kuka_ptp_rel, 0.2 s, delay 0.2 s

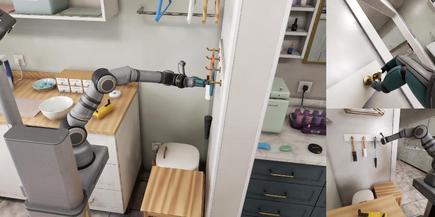R joints 54 31 3 76 76 -75 7, 259 -564 1298, 5 -100 -3, -96 -5 26, 10, tips 13 23 104, 13 55 105, 5 37 55. Torso joints 594. Camera -797 -532 1812, 84 13 -53, 16 -99 0

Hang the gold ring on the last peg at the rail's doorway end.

PTP_REL {A1 -0.01, A2 0.35, A3 -0.02, A4 -0.41, A5 -0.02, A6 -0.08, A7 0.21}
GRIP(0.0)
